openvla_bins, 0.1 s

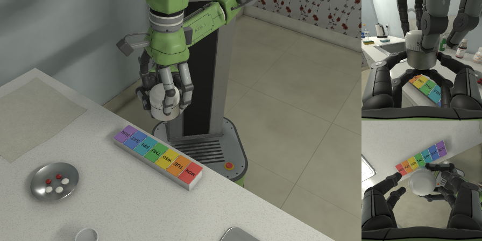R -34 -58 691, -5 73 68, -48 -62 63, 81, tips 18 -49 146, 18 48 147, -18 46 147, -18 -46 146. L -34 -22 737, 6 70 -71, -100 3 -5, 55, tips 18 35 146, 18 -35 146, -18 -5 139, -18 5 139. Camera 633, 0 -71 -70

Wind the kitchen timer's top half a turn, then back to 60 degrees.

128 129 129 129 127 126 165 128 128 128 128 128 128 128 128 128 128 128 128 128 128 128 128 128 128 80 128 128 128 128 128 128 128 128 128 128 128 128
